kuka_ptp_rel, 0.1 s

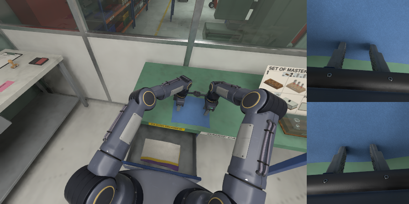R joints 7 63 2 60 -27 57 -81, 623 -250 866, 0 0 -100, 100 -1 0, 44. L joints -17 86 23 34 -44 74 -53, 625 -65 871, 0 0 -100, -100 1 0, 44. Torso joints 577. Base. Head 10 50. Camera 51 12 1586, 63 11 -77, 17 -98 0

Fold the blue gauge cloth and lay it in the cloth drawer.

R: PTP_REL {A1 0.05, A2 0.21, A3 -0.02, A4 -0.06, A5 -0.03, A6 -0.16, A7 0.01}
